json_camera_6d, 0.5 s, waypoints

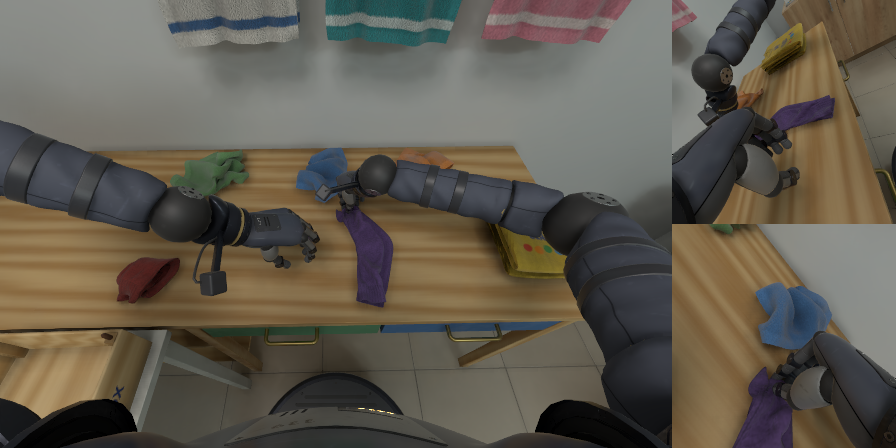R 29 -45 716, 1 61 80, -35 -74 57, 0, tips 14 39 125, 22 53 126, 3 51 126, -13 47 122, -28 49 109. L -75 67 523, 13 54 83, -93 36 -9, 26, tips 15 -26 124, 21 -67 125, 4 -68 125, -13 -68 122, -28 -70 109. Base. Head 0 54. Camera 1356, 0 -58 -81
{"right": {"position": [0.029, -0.045, 0.716], "rotation": [-0.936, 0.285, -0.205, -0.351, -0.743, 0.570], "gripper": 0.000, "thumb": [0.014, 0.039, 0.125], "index": [0.022, 0.053, 0.126], "middle": [0.003, 0.051, 0.126], "ring": [-0.013, 0.047, 0.122], "little": [-0.028, 0.049, 0.109]}, "left": {"position": [-0.075, 0.067, 0.523], "rotation": [0.354, 0.756, -0.550, -0.926, 0.364, -0.094], "gripper": 0.026, "thumb": [0.015, -0.026, 0.124], "index": [0.021, -0.067, 0.125], "middle": [0.004, -0.068, 0.125], "ring": [-0.013, -0.068, 0.122], "little": [-0.028, -0.070, 0.109]}, "base": [0.000, 0.000, 0.000], "head": [0.001, 0.949]}

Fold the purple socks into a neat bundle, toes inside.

{"right": {"position": [0.035, -0.049, 0.692], "rotation": [-0.936, 0.286, -0.204, -0.350, -0.817, 0.459], "gripper": 0.000, "thumb": [0.019, 0.070, 0.110], "index": [0.019, 0.031, 0.117], "middle": [0.005, 0.041, 0.121], "ring": [-0.013, 0.047, 0.122], "little": [-0.028, 0.049, 0.109]}, "left": {"position": [-0.075, 0.067, 0.523], "rotation": [0.354, 0.757, -0.550, -0.926, 0.364, -0.094], "gripper": 0.026, "thumb": [0.015, -0.026, 0.125], "index": [0.021, -0.068, 0.125], "middle": [0.004, -0.067, 0.125], "ring": [-0.013, -0.068, 0.122], "little": [-0.028, -0.070, 0.109]}, "base": [0.000, 0.000, 0.000], "head": [0.002, 0.948]}
